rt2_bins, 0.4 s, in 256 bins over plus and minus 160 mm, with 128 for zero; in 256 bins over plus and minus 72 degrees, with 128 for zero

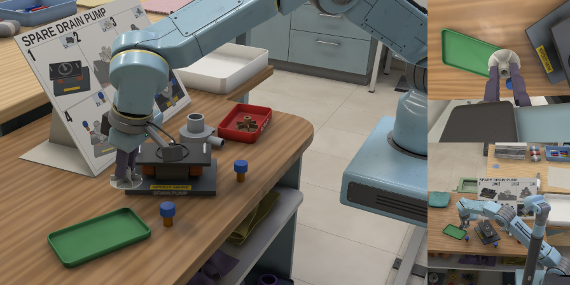R 461 549 99, 23 2 -97, 9 -100 0, 16. Camera -48 1151 547, 43 -78 -46, -87 -49 1

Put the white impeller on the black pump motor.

0 132 53 146 129 128 56 255
